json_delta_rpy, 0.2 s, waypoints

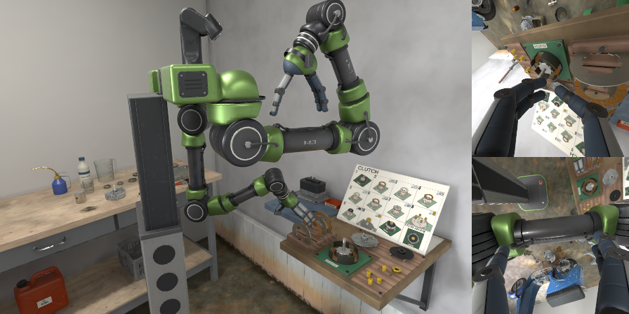R 261 -219 1487, 0 0 -100, 100 0 0, 126, tips 0 -75 146, 12 74 147, -12 74 147. L 477 30 989, 55 -44 -71, 19 89 -41, 13, tips 0 15 146, 12 -14 147, -12 -14 147. Base. Camera -168 -888 1576, 33 90 -27, 93 -35 -4

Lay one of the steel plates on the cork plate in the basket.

{"right": {"position": {"x": 0.1, "y": -0.6, "z": -0.1}, "rotation": {"roll": 0.0, "pitch": -0.1, "yaw": 0.0}}, "left": {"position": {"x": -0.1, "y": 11.0, "z": 1.8}, "rotation": {"roll": 6.2, "pitch": 1.1, "yaw": -11.0}, "thumb": {"thumb_x": 0.0, "thumb_y": -0.1, "thumb_z": 0.0}, "index": {"index_x": 0.0, "index_y": -0.3, "index_z": 0.1}, "middle": {"middle_x": 0.0, "middle_y": 0.1, "middle_z": 0.0}}, "base": {"forward": 0.3, "left": 0.2, "turn_left": 0.0}}
